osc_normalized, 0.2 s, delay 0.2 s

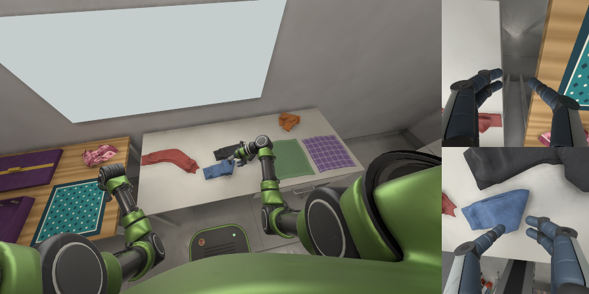R 493 -173 877, 3 28 -96, -11 -95 -28, 33, tips 0 -25 145, 12 25 146, -12 25 146. L 439 455 883, 0 0 -100, 3 100 0, 42, tips 0 30 145, 12 -29 147, -12 -29 147. Base. Head -11 57. Camera 102 -13 1701, 53 -10 -84, -19 -98 0

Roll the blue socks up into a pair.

[-0.013, -0.043, -0.058, 0.136, -0.034, -0.084, 0.40, 0.000, 0.000, 0.000, 0.000, 0.000, 0.000, 0.000, 0.000, 0.000, 0.000, 0.000, 0.000, 0.000, 0.000, 0.000, 0.33, 0.000, 0.000, 0.000, 0.000, 0.000, 0.000, 0.000, 0.000, 0.000, 0.000, 0.000, 0.000, 0.000, 0.000]
